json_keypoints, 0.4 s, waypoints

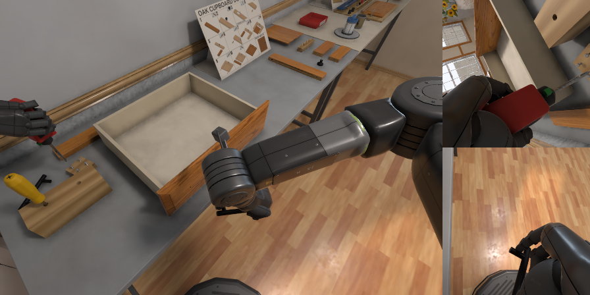R 322 -15 88, 6 31 -95, 32 -91 -27, 58, tips 16 -5 125, 16 91 126, 7 45 63, -10 43 56, -22 41 51. L 454 512 204, 82 7 -56, 8 97 24, 15, tips 21 -32 123, 25 -75 126, 5 -50 112, -10 -38 102, -21 -41 100. Base. Head 5 48. Camera 88 10 582, 64 6 -77, 9 -100 0
{"right": {"points": [314.8, -51.5, 202.0, 309.4, 20.6, 98.6, 333.9, -50.2, 77.3], "thumb": [15.7, -5.0, 124.9], "index": [15.5, 90.6, 126.2], "middle": [6.6, 45.2, 62.5], "ring": [-10.0, 43.0, 55.8], "little": [-21.7, 41.3, 50.8]}, "left": {"points": [355.2, 503.0, 271.4, 455.4, 528.7, 208.2, 452.7, 494.8, 199.7], "thumb": [21.1, -32.5, 123.2], "index": [24.5, -75.2, 125.9], "middle": [5.0, -50.0, 112.2], "ring": [-10.4, -37.9, 102.4], "little": [-21.4, -41.1, 100.3]}, "base": [0.0, 0.0, 0.000], "head": [0.087, 0.838]}

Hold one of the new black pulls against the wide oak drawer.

{"right": {"points": [348.7, 4.3, 195.5, 339.4, 56.3, 83.3, 376.9, 6.8, 74.8], "thumb": [15.7, 16.4, 127.0], "index": [16.3, 66.9, 125.1], "middle": [6.6, 45.0, 63.2], "ring": [-10.4, 42.6, 56.0], "little": [-21.0, 40.5, 51.6]}, "left": {"points": [355.1, 502.9, 272.2, 454.6, 521.6, 207.0, 453.0, 501.7, 202.1], "thumb": [18.5, -59.2, 112.7], "index": [23.4, -63.5, 124.8], "middle": [5.1, -42.9, 106.9], "ring": [-10.2, -31.6, 94.6], "little": [-20.1, -39.2, 99.2]}}
